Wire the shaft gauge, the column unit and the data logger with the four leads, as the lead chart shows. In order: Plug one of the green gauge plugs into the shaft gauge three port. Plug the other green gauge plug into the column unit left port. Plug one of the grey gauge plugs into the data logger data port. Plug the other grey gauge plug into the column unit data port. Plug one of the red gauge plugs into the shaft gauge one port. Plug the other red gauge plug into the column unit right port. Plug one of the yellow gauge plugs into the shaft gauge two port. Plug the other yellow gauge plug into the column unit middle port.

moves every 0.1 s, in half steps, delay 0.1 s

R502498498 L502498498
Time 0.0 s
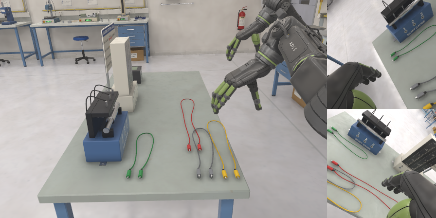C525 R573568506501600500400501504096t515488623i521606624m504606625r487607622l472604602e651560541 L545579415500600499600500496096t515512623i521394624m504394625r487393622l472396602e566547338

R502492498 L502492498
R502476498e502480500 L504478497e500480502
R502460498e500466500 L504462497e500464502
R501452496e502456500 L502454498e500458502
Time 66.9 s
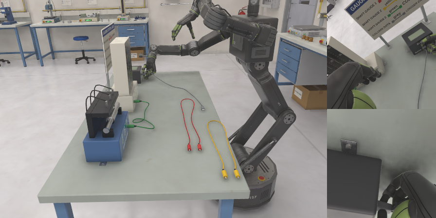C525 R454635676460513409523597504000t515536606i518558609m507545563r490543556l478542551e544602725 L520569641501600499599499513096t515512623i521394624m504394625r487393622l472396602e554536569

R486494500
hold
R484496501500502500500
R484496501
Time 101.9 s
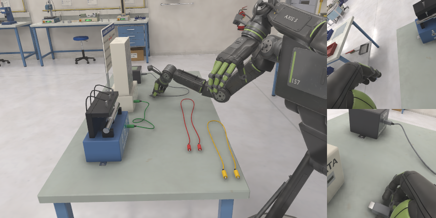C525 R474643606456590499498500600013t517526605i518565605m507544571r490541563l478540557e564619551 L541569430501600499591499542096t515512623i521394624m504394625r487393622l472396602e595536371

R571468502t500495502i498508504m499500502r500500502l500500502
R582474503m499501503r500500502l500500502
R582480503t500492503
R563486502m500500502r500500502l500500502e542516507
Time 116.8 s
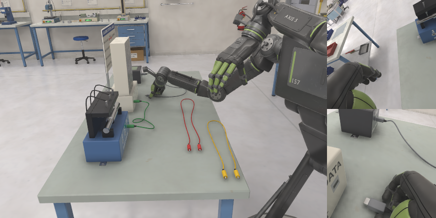C525 R470645605456590506513500599014t517526607i517567607m506544574r490540565l478539560e558616547 L542569430501600500591499542096t515512623i521394624m504394625r487393622l472396602e595536371

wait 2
Rt501505500i501495501
R502502500
Ri500495500
Rt500502500i500495500
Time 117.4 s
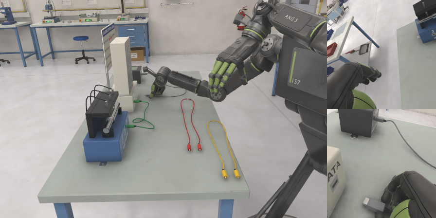C525 R470645605456590506513500599008t518530607i518563608m506544574r490540566l478539560e558616547 L542569430501600500591499542096t515512623i521394624m504394625r487393622l472396602e595536371

R502500498i500495500
Rt500499499i500500501
R501498496t500501498i500499499m500500499r500500499l501501499
Rt501505497i501496497m500500497r500500497l501500497
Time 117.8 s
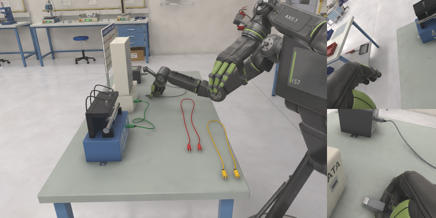C525 R470645605456590506513500599006t518531607i518560608m506544574r490540566l478539560e558616547 L542569430501600500591499542096t515512623i521394624m504394625r487393622l472396602e595536371

Rt500507497i501494496l501500497
Rt500504498i501496498m500500497r500500497l501500497
R504498499t500503499i501496499m500500497r500500497l501500497
Rt500502500m500500497
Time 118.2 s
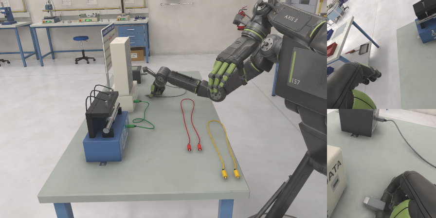C525 R470646605456590506513500599004t518533606i518560607m506544571r490540563l479539557e558616547 L542569430501600500591499542096t515512623i521394624m504394625r487393622l472396602e595536371

Ri500496499m500500497r500500497l500501498
R502494500t500505497i501493497m500500497r500501498
R500490500500498500500t501510495i502489495l500501499
R498480500500494500500t501512494i502488494m500501498r500501498l500501499
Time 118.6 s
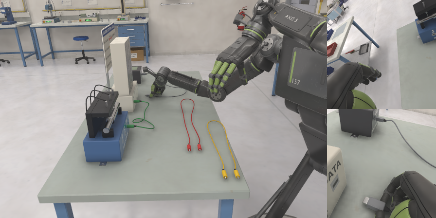C525 R470645605456590506513500599004t518533606i518559607m506544567r490540559l479540554e558617547 L542569430501600500591499542096t515512623i521394624m504394625r487393622l472396602e595536371

R496468501502490500500i502488493m500501498l500501498
R492462501502488500500t501513493i502486493m500501498
R484462503502488502500m500500498r499501498
R480468501500488502500l500501499
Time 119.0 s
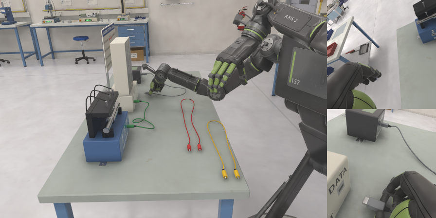C525 R469640605457590504506499600004t518533606i520559608m506545564r490541558l479541552e557615548 L542569430501600499591499542096t515512623i521394624m504394625r487393622l472396602e595536371

R478476500500490500500
R480482501502494500500
R484488499500496500500
R489492498
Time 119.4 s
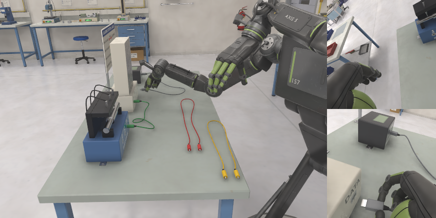C525 R463636605457590501499498600003t518533607i523558609m506545563r490542556l478542551e554611550 L542569430501600499591499542096t515512623i521394624m504394625r487393622l472396602e595536371

R496496499
R498496500
R500496500t503513493i498486491r500501500
hold
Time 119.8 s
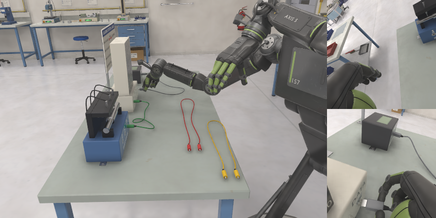C525 R461635605457590500498499600003t517533607i523558609m506545563r490542556l478542551e552609550 L542569430501600500591499542096t515512623i521394624m504394625r487393622l472396602e595536371

hold
Ri503487492
hold
hold
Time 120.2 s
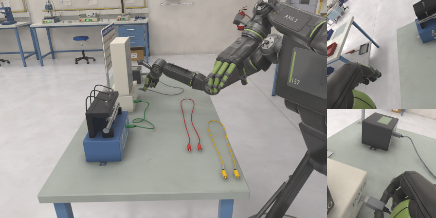C525 R461635605457590500498499600004t520533607i518558608m506545563r490543556l478542551e552609550 L542569430501600500591499542096t515512623i521394624m504394625r487393622l472396602e595536371

hold
R502496498502494502500
R502496498504488501500
R502498498504486499500
R502496500504488499500
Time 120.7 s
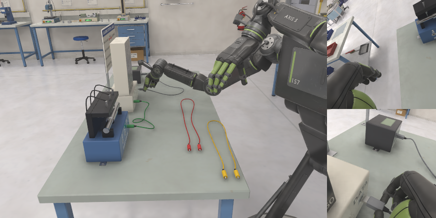C525 R461635605457590500493497600004t520533607i518558608m506545563r490543556l478542551e553610550 L542569430501600500591499542096t515512623i521394624m504394625r487393622l472396602e595536371

hold
R502496500
R502496500500498500500
hold
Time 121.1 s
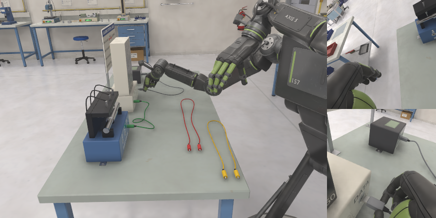C525 R461636605457590499488496599004t520533607i518558608m506545563r490543556l478542551e554610551 L542569430501600500591499542096t515512623i521394624m504394625r487393622l472396602e595536371

hold
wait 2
R500498498
R497498496
R498496498
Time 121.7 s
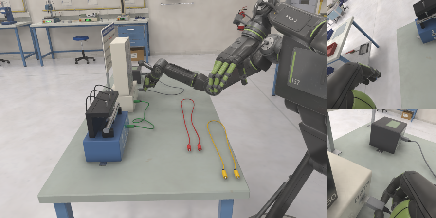C525 R460636605457590499488496599004t520533607i518558608m506545563r490543556l478542551e554610551 L542569430501600500591499542096t515512623i521394624m504394625r487393622l472396602e595536371

R498494498
R498496498
hold
R500496498t500516491i503485490
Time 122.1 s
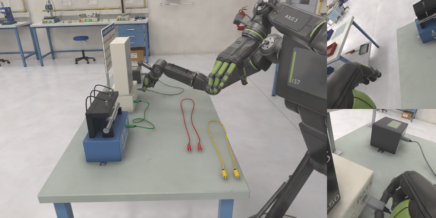C525 R460636605457590499488496599004t519533607i518558608m506545563r490543556l478542551e553609551 L542569430501600500591499542096t515512623i521394624m504394625r487393622l472396602e595536371

Rt501519489i504482488
Rt501521487i504480486
Rt503524485i505478483
Rt503526482i506476481
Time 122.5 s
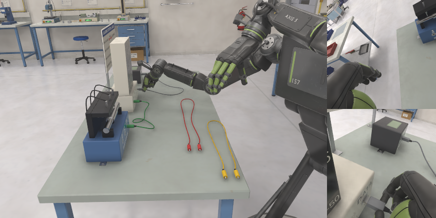C525 R459636605457590499488496599004t519533607i518558608m506545563r490543556l478542551e553609551 L542569430501600499591499542096t515512623i521394624m504394625r487393622l472396602e595536371

Rt503527481i506475480
hold
hold
hold
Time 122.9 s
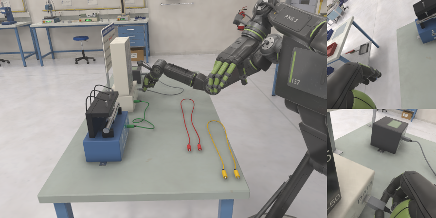C525 R459636605457590499488496599003t519533607i518558608m506545563r490543556l478542551e553609551 L542569430501600500591499542096t515512623i521394624m504394625r487393622l472396602e595536371

hold
hold
R500494500t503527480i507474479
R498494498504502501500t503528480
R495492497508504501500
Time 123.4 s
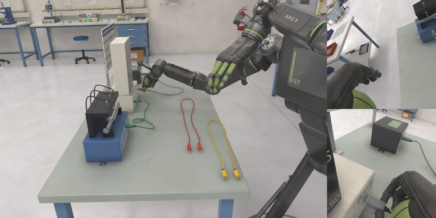C525 R459636605457590499488495599003t519533607i518559608m506545563r490543556l478542551e553609551 L542569430501600500591499542096t515512623i521394624m504394625r487393622l472396602e595536371

R495492497508504501500i507474478
R495492497507502503500
R495492497
R493492497
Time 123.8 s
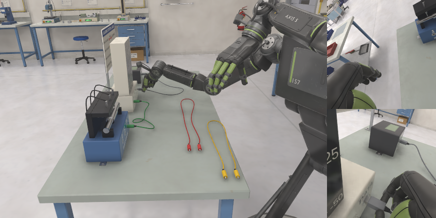C525 R459636605457590505490490599003t518534607i518559608m506545563r490543556l478542551e552609550 L542569430501600500591499542096t515512623i521394624m504394625r487393622l472396602e595536371

R493492497500500500500
hold
hold
R497494496498500502500
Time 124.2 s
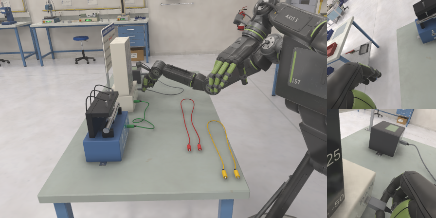C525 R459635605457590505491490599003t518534607i518559608m506545563r490543556l478542551e552608550 L542569430501600500591499542096t515512623i521394624m504394625r487393622l472396602e595536371

hold
hold
hold
hold
R495494497
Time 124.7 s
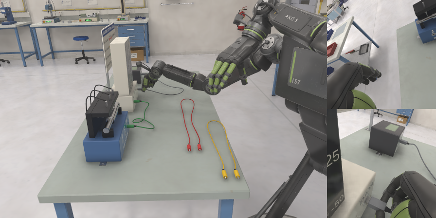C525 R459635605457590504491491599003t518534607i518559608m506545563r490543556l478542551e552609550 L542569430501600499591499542096t515512623i521394624m504394625r487393622l472396602e595536371

hold
R493494495502502500500
R489494494502504500500
R487494494502504502500
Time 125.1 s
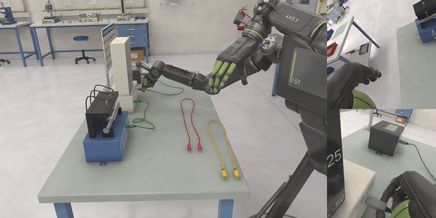C525 R458636605458590505492491599003t517534607i518559608m506545563r490543556l478542551e552608549 L542568430501600500591500542096t515512623i521394624m504394625r487393622l472396602e595536371

R489492494503504504500
R487492492502504502500
hold
R489492494
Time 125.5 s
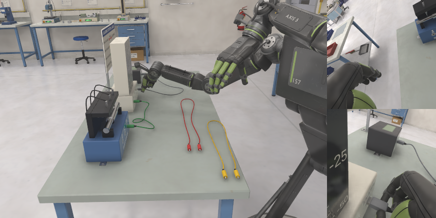C525 R457635605457590508496489599002t517535606i518560608m506545563r490543556l478542551e550607548 L542568430501600499591500542096t515512623i521394624m504394625r487393622l472396602e595536371

R489492494498500502500
R487492494
hold
R489494492
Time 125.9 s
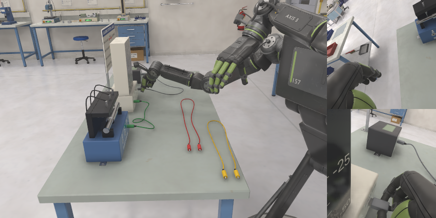C525 R457635605457590508497490599002t515535606i518560608m506545563r490543556l478542551e549606548 L542568430501600499591500542096t515512623i521394624m504394625r487393622l472396602e595536371

R489494492
hold
hold
hold
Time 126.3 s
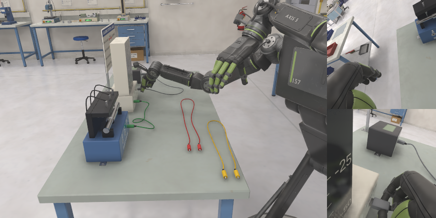C525 R456636605457590508497490599002t515535605i518560608m506545563r490543556l478542551e549606548 L542568430501600499591500542096t515512623i521394624m504394625r487393622l472396602e595536371

R490494491498502502500
R490494491497504505500t507527480i507471477
R490496491497504507500t507527479i507471476
R489496492499504508500
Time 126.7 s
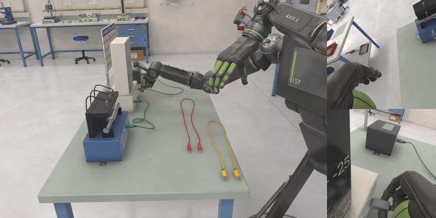C525 R456636605456590507499491600002t514536605i518560608m506545563r490543556l478542551e549606548 L542568430501600499591500542096t515512623i521394624m504394625r487393622l472396602e595536371

R489494492499504506500
R487492492
R487492492
R485492492
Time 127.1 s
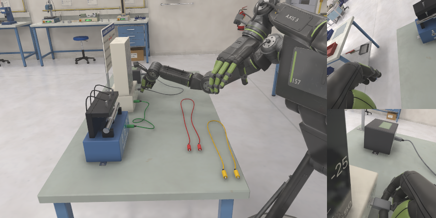C525 R456636604454588508503492600001t513537604i518561607m506545563r490543556l478542551e548606547 L542568430501600499591500542096t515512623i521394624m504394625r487393622l472396602e595536371

hold
hold
R487490492t508524483i507470478
hold
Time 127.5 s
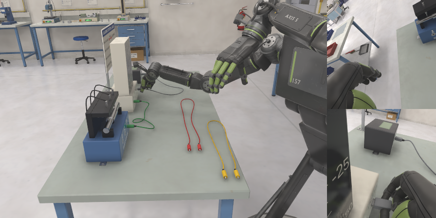C525 R455636605454588508503492600000t513538603i518561607m506545563r490543556l478542551e548605547 L542568430501600499591500542096t515512623i521394624m504394625r487393622l472396602e595536371

R488490490
hold
R490492489500498502500t509523485i507471479m500501499
R495492493498498502500t509519488i506474483r500501499
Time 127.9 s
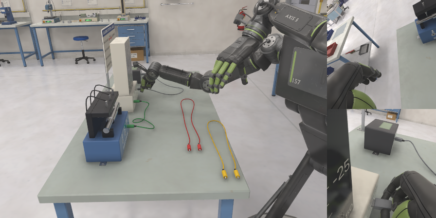C525 R455636605454588508503492600000t512538603i518561607m506545563r490543556l478542551e548605547 L542568430501600499591500542096t515512623i521394624m504394625r487393622l472396602e595536371

R499492496496496501500t508516491i505477486l500500499
R504492499494494499500t507512494i504481490m500500499
R506492501494494499500t506508496i503485493
R506492501t506508496i503487493
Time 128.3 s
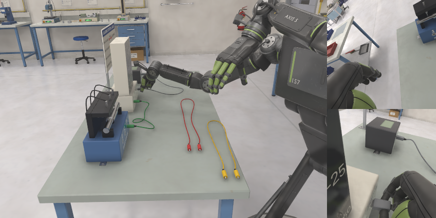C525 R456636605454589504500496600001t513536604i518560608m506545562r490544555l478542550e548605548 L541569430501600500591499542096t515512623i521394624m504394625r487393622l472396602e595536371

Rt505508496i502488494m500500501
R502492498500498500500t504507496i501489495l500500501
Ri500490495
Rt504507497
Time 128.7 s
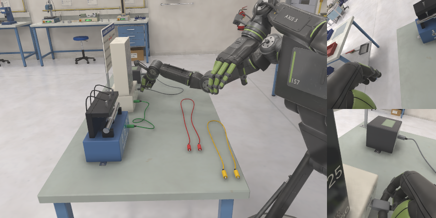C525 R456636605455589503499497600002t514535605i518560608m506545562r490544555l478542550e549605548 L542569430501600500591499542096t515512623i521394624m504394625r487393622l472396602e595536371

Rt504506497i502491496l501500500
R504494499i502491496
R504496499t503507496
Ri501492496
R504496499
hold
Rt502504498i500494498
Rt503502499i500496499r500500501
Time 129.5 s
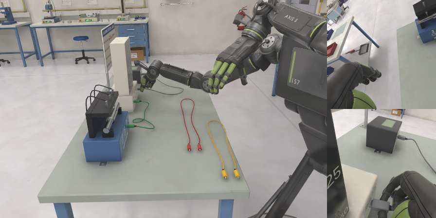C525 R456636605454589503499497600003t514534606i519559608m506545562r490544555l478542551e549605549 L542569430501600500591499542096t515512623i521394624m504394625r487393622l472396602e595536371

Rm500499501r500499501l501499501
Rm500499502r500499502
Rt501502498i500497498m500500501r500500501
R504494499t500501499i500499499m500501500r500501500l500501500
R504492499t500499500i500501500m500501499r500501499l500501499
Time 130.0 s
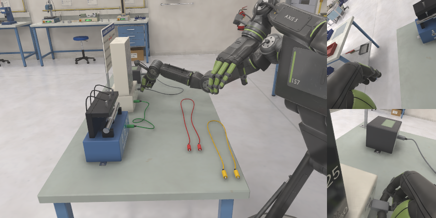C525 R456636606454589503499497600003t515534606i518560609m506545564r490543557l479541552e549605549 L542569430501600500591499542096t515512623i521394624m504394625r487393622l472396602e595536371

R504492499t500496501i500503500
Rt500495501i500505500m500500499
Rt501493500i499507499m500499504r500498503l501498502
Rt502497500i499504499m500498507r500499503l501497504
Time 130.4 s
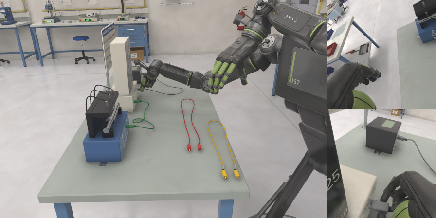C525 R456635606454589503499497600009t514530607i518563609m506546563r490544556l478542551e549605549 L542569430501600500591499542096t515512623i521394624m504394625r487393622l472396602e595536371

Rt502499500m500498507r500498506l500499504
Rt502501500m500500506r500500504l500499503
Ri500499500m500500504r500500503
R504498497m500500503r500500502l500500502
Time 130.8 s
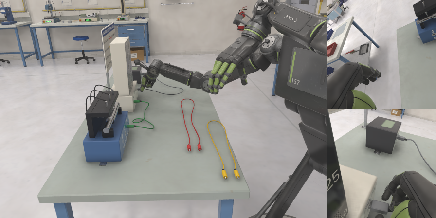C525 R456635606454589503499497600013t516527607i517567608m506543571r490541562l478540555e549605549 L542569430501600499591499542096t515512623i521394624m504394625r487393622l472396602e595536371

Rr500500502l500500502
Rm500500501
Rr500499501l501500502
Rr500499501
R506496499m500500501
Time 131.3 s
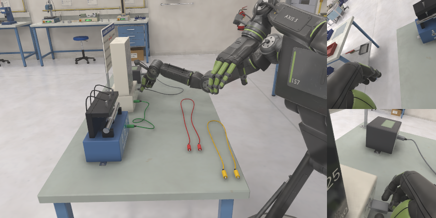C525 R456635605454589503499497600012t517528607i517567608m506543574r490541565l479539558e549605549 L542569430501600500591499542096t515512623i521394624m504394625r487393622l472396602e595536371

R512496498498500498500r500499501l500500501
R520496497498498498500
R526496498497498496500
R524498498495498497500
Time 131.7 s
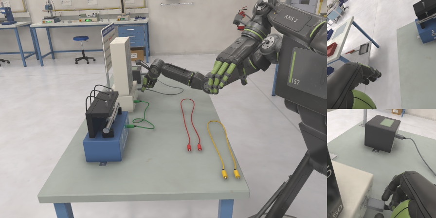C525 R459635605455589501498498600012t517528607i517567608m506543574r490540566l479539560e550607549 L542569430501600500591499542096t515512623i521394624m504394625r487393622l472396602e595536371

R518498497
R512498498
hold
hold
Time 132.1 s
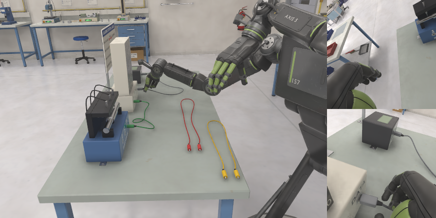C525 R462636605456590499498500600012t517528607i517567608m506543574r490540566l479539560e552609549 L542569430501600500591499542096t515512623i521394624m504394625r487393622l472396602e595536371

hold
R502496500
hold
R501492504
R499490506t501505500i501494500
R499492504
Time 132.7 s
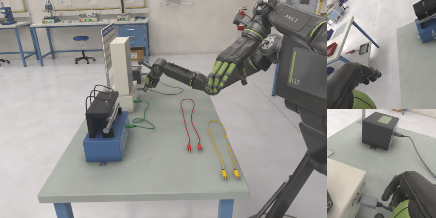C525 R461635606456590499498500600012t517528607i517566608m506543574r490540566l479539560e552609549 L542569430501600500591499542096t515512623i521394624m504394625r487393622l472396602e595536371

Rt500504500i500494500
Ri501494500
R504496499t500501500i501494500
Rt500502500i501494500
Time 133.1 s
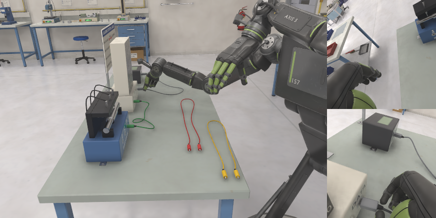C525 R461635606457590499498500600003t517533607i519558609m506543574r490540566l479539560e551608550 L542569430501600500591499542096t515512623i521394624m504394625r487393622l472396602e595536371

Rt500503499i500494499
Rt500501499i500498499
Rt500506497i501494496m500500498r500500498l500500499
Rt501510495i502491494m500500497r500500497l501500497
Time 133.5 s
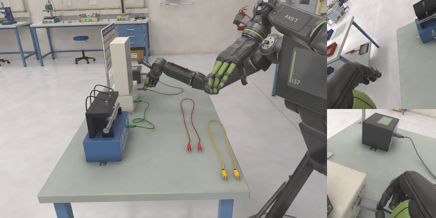C525 R461635606456590499498500600001t517533607i519554609m506543574r490540566l479539560e552608550 L542569430501600500591499542096t515512623i521394624m504394625r487393622l472396602e595536371

Rt501511495i502490494m500500497r500500497
Rm500500497r500500497l501500497
Rt501508496i501492496m500500497r500500497
Rt500505498i500495497m500500497r500500497l500500498
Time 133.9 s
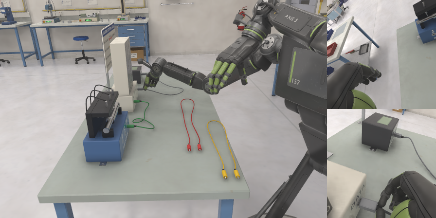C525 R461635606457590499498500600000t518535606i520553608m506543570r490540562l479539556e552608550 L542569430501600499591499542096t515512623i521394624m504394625r487393622l472396602e595536371

Rt500504498m500500497r500500497l500500498
R502496498m500500497l500501498
R499496496t501507496i501493496m500500497r500501498l500501498
R495496493m500500497l500501498
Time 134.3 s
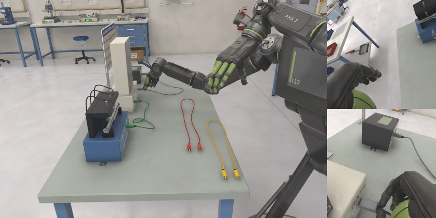C525 R461635606457590499498500600000t517535606i519553608m507543566r491540559l479540553e552608550 L542569430501600500591499542096t515512623i521394624m504394625r487393622l472396602e595536371

R492498491t502509495i502491494m500501498r499501498
R492498491t502511494i502489493m500501498r499501499l500501499
R494496491t503512493i503488492m500501499l500501499
Rt503514492i503486490m500501499r500502499
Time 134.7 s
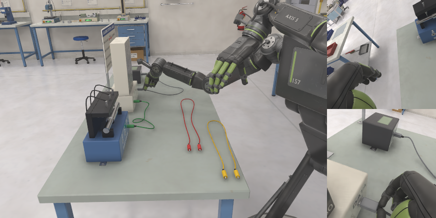C525 R461635606457590500498500600000t517536606i519553608m507544563r490541557l478541552e551607549 L542568430501600499591500542096t515512623i521394624m504394625r487393622l472396602e595536371

R493498493t503515491i503485489
Rt503516491i504484489
Rt503516490
hold
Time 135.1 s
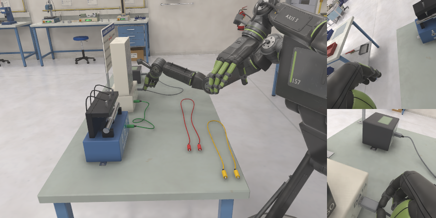C525 R461635605457590500498500600000t517536606i519553608m507545563r490543556l478542551e551607549 L542569430501600499591499542096t515512623i521394624m504394625r487393622l472396602e595536371

hold
R491496495
R489496494
R487496494
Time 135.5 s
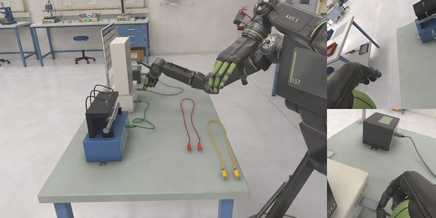C525 R460635605457590500498500600000t517536606i519553608m507545563r490543556l478542551e551607549 L542568430501600499591500542096t515512623i521394624m504394625r487393622l472396602e595536371

R487498492
R487498492
R485500492
R483500493
